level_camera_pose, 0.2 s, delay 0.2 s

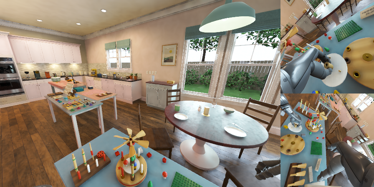R 413 344 184, 0 100 0, -47 0 88, 96, tips 15 -12 123, 21 106 124, 4 106 125, -13 107 122, -28 104 102. L 10 620 267, 0 100 0, -39 0 -92, 14, tips 15 -31 124, 24 -60 126, 6 -60 125, -10 -42 56, -22 -42 51. Base. Head 7 16. Camera 770, 0 28 96, 100 0 0
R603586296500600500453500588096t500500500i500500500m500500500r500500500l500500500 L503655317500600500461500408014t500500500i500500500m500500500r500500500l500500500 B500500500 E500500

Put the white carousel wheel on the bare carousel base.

L525660305500600500454500411000t501490497i499507498m500504498l501501501
